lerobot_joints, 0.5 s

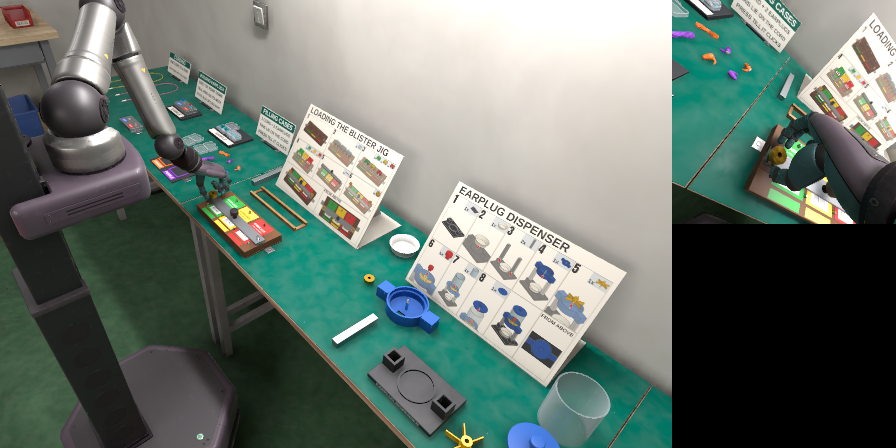R joints -58 72 -21 120 19 -34 37, 401 167 856, 0 -2 -100, 100 0 0, 36, tips 15 21 124, 23 72 125, 6 72 126, -10 40 66, -22 39 60. Torso joints 865. Base. Camera -114 -956 1683, 54 57 -62, 76 -65 5
{"j1.pos": -57.8, "j2.pos": 72.2, "j3.pos": -21.0, "j4.pos": 120.2, "j5.pos": 18.7, "j6.pos": -34.4, "j7.pos": 37.0, "grip.pos": 37, "thumb_x.pos": 14.9, "thumb_y.pos": 21.3, "thumb_z.pos": 124.5, "index_x.pos": 23.3, "index_y.pos": 71.7, "index_z.pos": 125.4, "middle_x.pos": 5.8, "middle_y.pos": 72.5, "middle_z.pos": 125.5, "ring_x.pos": -9.6, "ring_y.pos": 40.0, "ring_z.pos": 65.5, "little_x.pos": -21.6, "little_y.pos": 39.0, "little_z.pos": 59.7, "t1.pos": 864.8, "forward.pos": 0.0, "left.pos": 0.0, "turn_left.pos": 0.0}

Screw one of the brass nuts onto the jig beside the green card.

{"j1.pos": -43.4, "j2.pos": 76.9, "j3.pos": -32.5, "j4.pos": 113.4, "j5.pos": -51.7, "j6.pos": -64.8, "j7.pos": 22.3, "grip.pos": 37, "thumb_x.pos": 14.8, "thumb_y.pos": 21.6, "thumb_z.pos": 124.4, "index_x.pos": 23.3, "index_y.pos": 72.2, "index_z.pos": 125.5, "middle_x.pos": 5.8, "middle_y.pos": 72.4, "middle_z.pos": 125.6, "ring_x.pos": -9.6, "ring_y.pos": 40.1, "ring_z.pos": 65.4, "little_x.pos": -21.3, "little_y.pos": 39.3, "little_z.pos": 59.1, "t1.pos": 864.5, "forward.pos": 0.0, "left.pos": 0.1, "turn_left.pos": 0.0}
